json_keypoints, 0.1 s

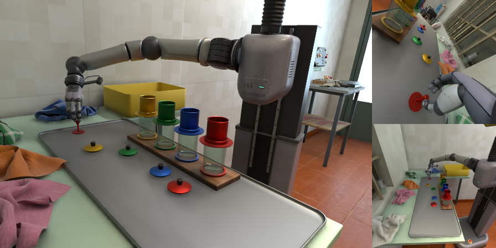R 440 -512 61, 4 5 -100, 65 75 6, 24, tips 13 21 104, 20 57 105, 6 58 105, -8 34 55. Base. Camera 910 288 327, -78 -55 -30, -59 81 6
{"arm": {"points": [435.3, -518.4, 180.9, 425.7, -528.9, 59.8, 454.2, -496.0, 62.5], "thumb": [12.5, 21.1, 104.4], "index": [20.1, 57.1, 105.3], "middle": [5.8, 57.6, 105.1], "ring": [-8.2, 33.8, 55.2]}, "base": [0.0, 0.0, 0.000]}

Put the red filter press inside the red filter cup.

{"arm": {"points": [435.7, -519.9, 170.1, 426.5, -530.9, 49.0, 454.9, -498.2, 51.6], "thumb": [12.7, 21.5, 104.4], "middle": [5.8, 57.7, 105.0], "ring": [-8.2, 33.8, 55.3]}, "base": [-0.1, 0.1, 0.000]}
